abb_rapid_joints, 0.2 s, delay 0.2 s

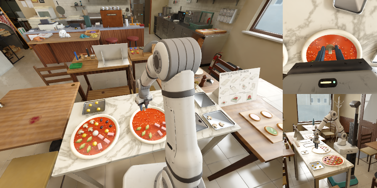R joints -10 25 116 -1 39 -13, 518 79 928, 0 -1 -100, 41 -91 1, 32. Torso joints 497. Base. Camera 7 143 1535, 74 -7 -67, -9 -100 0
MoveAbsJ [-10.2,24.8,116.2,-1.1,38.9,-13.4], vmax, fine, tool0;
g_MoveTo 32.4;
Set_torso [497.5];
Set_base [0.0,0.0,0.0];

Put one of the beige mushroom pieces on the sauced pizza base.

MoveAbsJ [-10.5,25.6,116.1,-0.9,38.1,-14.4], vmax, fine, tool0;
g_MoveTo 32.1;
Set_base [0.1,0.0,0.0];
